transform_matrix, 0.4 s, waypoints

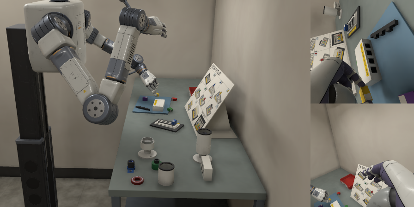R 404 -67 493, -20 75 -63, 84 46 29, 96, tips 15 -12 123, 21 106 124, 4 106 125, -13 107 122, -28 104 102. L 440 487 64, 55 12 -82, -21 98 0, 13, tips 15 -28 124, 15 -67 125, 7 -45 63, -10 -42 57, -22 -41 51. Base. Camera 447 -1429 700, 0 94 -34, 100 1 2
right matrix: -0.505 0.840 -0.201 0.404 0.470 0.462 0.752 -0.067 0.724 0.285 -0.628 0.493; gripper: 0.096; thumb: 0.015 -0.012 0.123; index: 0.021 0.106 0.124; middle: 0.004 0.106 0.125; ring: -0.013 0.107 0.122; little: -0.028 0.104 0.102
left matrix: -0.808 -0.205 0.553 0.440 -0.169 0.979 0.117 0.487 -0.565 0.001 -0.825 0.064; gripper: 0.013; thumb: 0.015 -0.028 0.124; index: 0.015 -0.067 0.125; middle: 0.007 -0.045 0.063; ring: -0.010 -0.042 0.057; little: -0.022 -0.041 0.051
base: 0.000 0.000 0.000

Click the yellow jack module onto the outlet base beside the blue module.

right matrix: -0.504 0.840 -0.201 0.405 0.470 0.462 0.752 -0.067 0.724 0.285 -0.628 0.493
left matrix: -0.779 -0.530 0.334 0.448 -0.491 0.848 0.201 0.456 -0.390 -0.008 -0.921 0.081; gripper: 0.000; thumb: 0.017 -0.049 0.117; index: 0.018 -0.046 0.118; ring: -0.011 -0.043 0.056; little: -0.022 -0.042 0.051
